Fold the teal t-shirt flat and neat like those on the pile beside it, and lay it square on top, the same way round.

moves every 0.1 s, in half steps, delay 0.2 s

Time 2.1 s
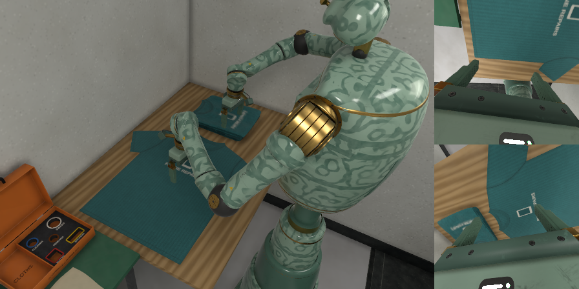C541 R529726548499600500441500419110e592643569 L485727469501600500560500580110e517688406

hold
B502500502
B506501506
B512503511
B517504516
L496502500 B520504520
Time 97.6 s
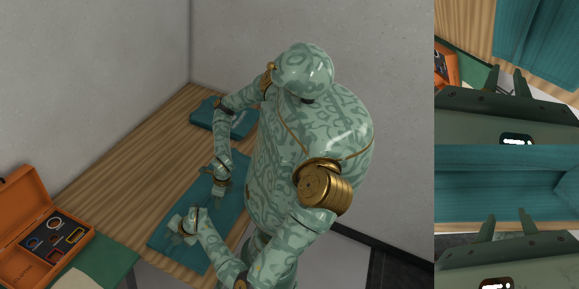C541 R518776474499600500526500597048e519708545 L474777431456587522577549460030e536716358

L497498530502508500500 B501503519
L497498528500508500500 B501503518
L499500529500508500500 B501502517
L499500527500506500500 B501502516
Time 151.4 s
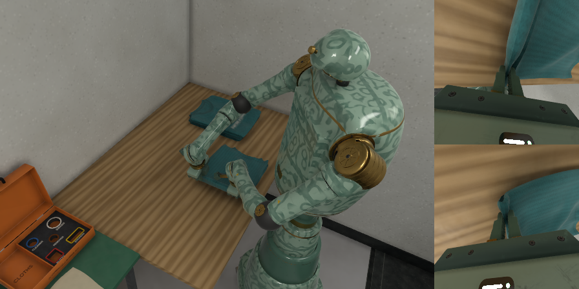C541 R499785519513595527544470585008e538704553 L540785497513595527544470585008e552714415

R496452501496500501500 L496452501494502501500
R496448501494502501500 L494448499493502503500
R494448501493504503500 L494448497493502503500
R492444501493504503500 L492446497491504503500
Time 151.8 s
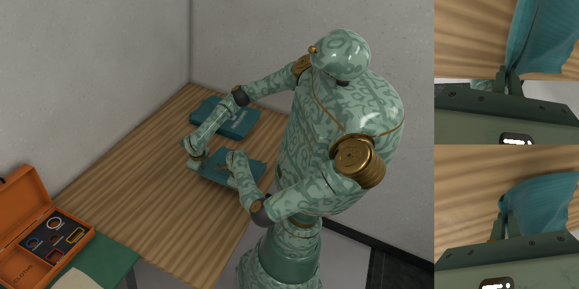C541 R498774520512597523545474586008e537700560 L539775498512597523545474585008e548710415

R494444501491504503500 L490444496491504505500
R492442501489506504500 L489442494491506507500
R492444501489506506500 L487444492489506504500
R492442499489506506500 L488442490487506506500
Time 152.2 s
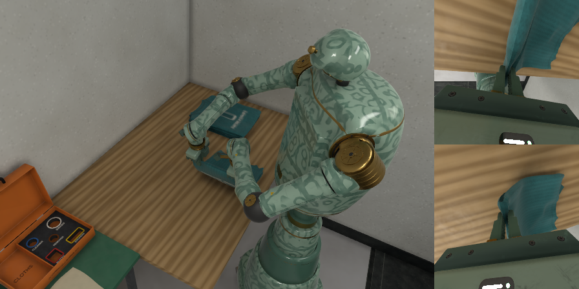C541 R496762520509598516549482585008e536695566 L537762497509598517549481585008e542704415

R492442499489506506500 L488442490487506506500
R492442499489508506500 L488442488487508506500
R494442497489510506500 L488442488487508508500
R494442497488510508500 L486444486487510508500
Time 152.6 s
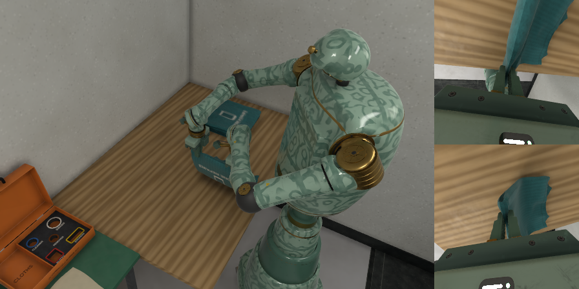C541 R495750520504600507553491584008e537689573 L534750494505600508554491584008e535694418

R494442497486512510500 L485442481487512508500
R497444495486514510500 L483444479486514510500
R495446495486514510500 L482446477486514512500
R495446495486516510500 L480446474484516511500
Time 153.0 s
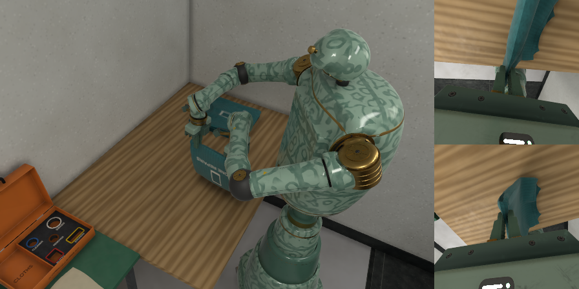C541 R493737519497600498561504579008e538684578 L530737490498600498561503579008e530683419

R497448495486516512500 L480448474484518511500e485450504
R499450494486516514500 L478450474486518512500
R499452494486518512500 L478450472486518514500
R499454494488518512500 L478454474486518514500
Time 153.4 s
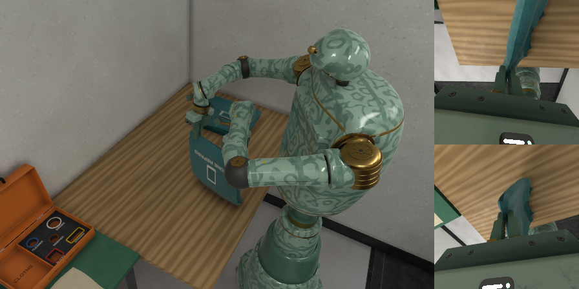C541 R493726518487598488569518570008e541680584 L526726485488599489570517570008e526671419

R499456494487518514500 L478456476487518514500
R499456496487520514500 L478458476487518514500
R501460494489520514500 L478460476487518514500e496464489
R503462494489520514500 L476460476489518514500e498474489
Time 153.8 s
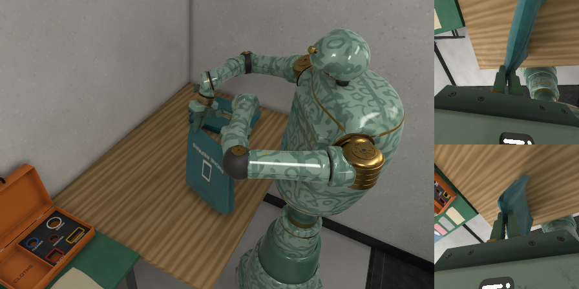C541 R492716517475595481576531557008e543677588 L521716479475595482576531558008e524661418

R503462492489520514500 L478462476489520514500
R505464493491520515500 L476466476489520516500
R505468493493520515500 L475468478491520517500
R505472495493520515500 L477470478491520515500
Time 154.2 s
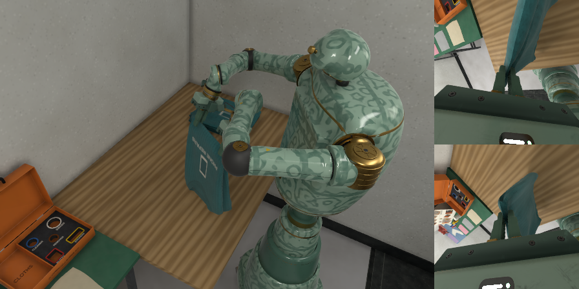C541 R493708515462590479579543543008e545675590 L515708474462590479579543543008e524655414

R505472495493520515500 L477472480491520515500
R505476493493518515500 L477476482493518515500
R505478493495518515500 L478478484495518515500
R507482493496518513500 L478480484495518515500
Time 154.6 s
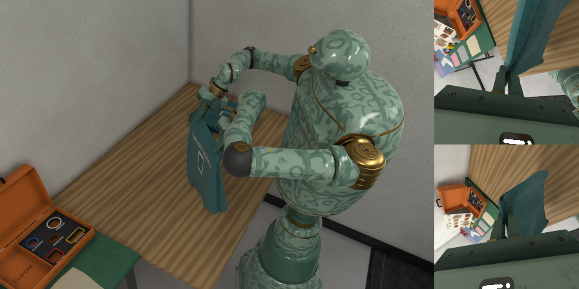C541 R494702514449584481579554529008e545674590 L510703470449584481579554529008e524653409

R507484493496518513500 L478484484496518513500e502520474
R507484493498518514500 L480486484496518513500e503528470
R507486493498518512500 L482486487496516513500
R507488493498516510500 L484488489498516512500
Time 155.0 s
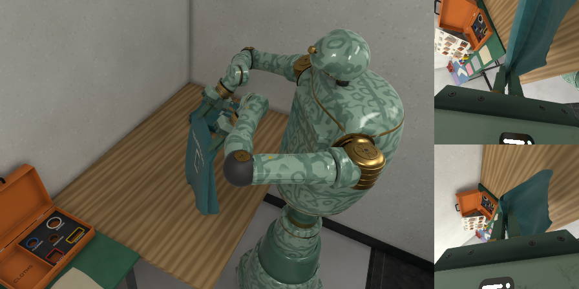C541 R495698513438578486576563517008e543674589 L505699467439578487576562517008e524656403

R507490495500514510500 L483490491498514512500
R507492495500514510500 L483492491498514510500
R505492495498512510500 L487492492498512510500
R503494496499508506500 L493494495
